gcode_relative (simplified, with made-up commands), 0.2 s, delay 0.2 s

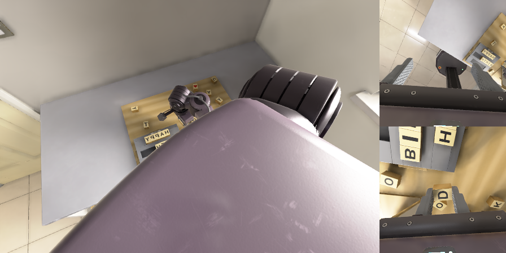R 354 -311 80, 5 -7 -100, 97 -22 6, 33. L 545 192 542, 0 0 -100, 0 -100 0, 110. Base. Head -50 64. Camera 95 -48 759, 28 -34 -90, -77 -64 0

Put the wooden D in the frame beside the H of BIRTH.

T1 G91 G1 X5.3 Y56.8 Z-0.2 A0.9 B-1.2 C-4.1 S20.0
